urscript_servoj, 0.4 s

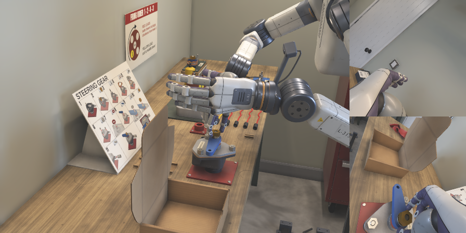R joints 57 24 -94 109 34 -53 37, 406 62 149, 0 -2 -100, 52 85 -1, 22, tips 15 21 124, 15 73 125, 6 43 73, -10 40 63, -22 39 58. L joints -33 18 49 136 54 -24 75, 400 466 458, 91 -40 3, -40 -91 -9, 96, tips 15 12 123, 21 -106 124, 4 -106 125, -13 -107 122, -28 -104 102. Torso joints 927. Base. Camera 199 1282 725, 25 -88 -39, -96 -29 2
servoj([0.9922, 0.4246, -1.6443, 1.9006, 0.5934, -0.9303, 0.6485]) # right
rq_move(197) # right
set_thumb([0.015, 0.021, 0.124]) # right
set_index([0.015, 0.073, 0.125]) # right
set_middle([0.006, 0.043, 0.073]) # right
set_ring([-0.010, 0.040, 0.063]) # right
set_little([-0.022, 0.039, 0.058]) # right
servoj([-0.5683, 0.3205, 0.8623, 2.3653, 0.9463, -0.4177, 1.3137]) # left
rq_move(0) # left
set_thumb([0.015, 0.012, 0.123]) # left
set_index([0.021, -0.106, 0.124]) # left
set_middle([0.004, -0.106, 0.125]) # left
set_ring([-0.013, -0.107, 0.122]) # left
set_little([-0.028, -0.104, 0.102]) # left
set_torso([0.927])
set_base([0.000, 0.000, 0.0000])

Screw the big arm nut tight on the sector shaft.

servoj([1.2328, 0.3866, -1.8368, 1.7164, 1.4052, -0.6247, -0.3516]) # right
set_index([0.015, 0.072, 0.125]) # right
set_middle([0.006, 0.043, 0.074]) # right
set_ring([-0.010, 0.040, 0.066]) # right
set_little([-0.022, 0.039, 0.059]) # right
set_base([0.000, 0.000, -0.0001])
